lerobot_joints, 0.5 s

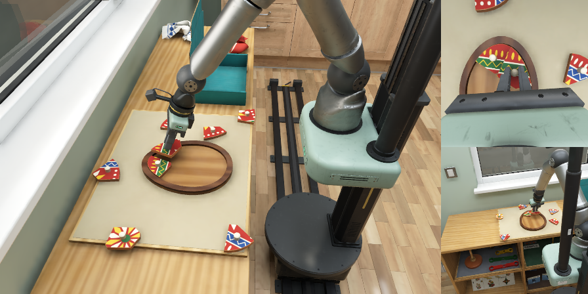R joints -26 30 -10 116 13 14 -6, 551 157 74, 35 8 -93, 21 -98 0, 15. Torso joints 452. Base. Camera 334 895 739, 6 -74 -67, -100 -9 0
{"j1.pos": -26.4, "j2.pos": 29.6, "j3.pos": -10.5, "j4.pos": 115.9, "j5.pos": 13.1, "j6.pos": 14.4, "j7.pos": -6.1, "grip.pos": 13, "t1.pos": 452.2, "forward.pos": 0.0, "left.pos": 0.0, "turn_left.pos": 0.0}

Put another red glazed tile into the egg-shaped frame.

{"j1.pos": -25.6, "j2.pos": 30.7, "j3.pos": -9.7, "j4.pos": 116.1, "j5.pos": 13.4, "j6.pos": 13.0, "j7.pos": -6.6, "grip.pos": 0, "t1.pos": 452.2, "forward.pos": 0.1, "left.pos": -0.1, "turn_left.pos": 0.0}
